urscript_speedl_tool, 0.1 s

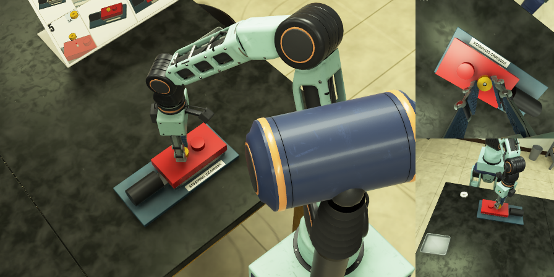R -168 1201 790, 0 100 0, -6 0 -100, 30. Base. Camera 1295, -7 83 56, 100 9 0

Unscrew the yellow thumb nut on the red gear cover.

speedl(in_tool([0.000, 0.000, 0.000, 0.05, 0.00, -1.99]), a=5)
rq_move(255)
set_base([0.000, 0.000, 0.00])
